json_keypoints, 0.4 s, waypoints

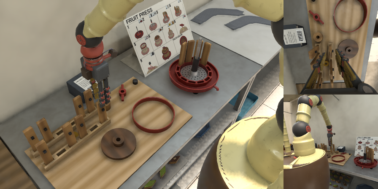R 595 225 179, -1 0 -100, -99 -15 1, 36. Base. Camera -13 509 884, 54 -43 -72, -61 -79 1
{"arm": {"points": [596.6, 225.2, 298.9, 623.0, 229.4, 178.6, 567.6, 221.0, 179.2]}, "base": [0.0, 0.0, 0.000]}

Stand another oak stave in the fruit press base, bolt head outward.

{"arm": {"points": [596.2, 225.2, 272.9, 609.2, 227.2, 152.8, 581.4, 223.2, 153.0]}, "base": [0.6, 0.5, 0.000]}
